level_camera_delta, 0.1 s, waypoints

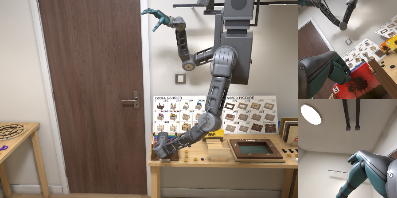R 0 113 1650, -77 34 -54, -47 -88 11, 96, tips 15 -12 123, 21 106 124, 4 106 125, -13 107 122. L 83 876 1554, 6 67 74, -12 74 -66, 2, tips 15 -37 125, 21 -55 126, 4 -54 126, -13 -52 121. Base. Camera 992, -1 35 94, 100 3 0

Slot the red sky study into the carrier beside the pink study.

R500499500501501501500t500500500 L502504502499500500514t500507500i500492499m500493499r500490500 B500500500
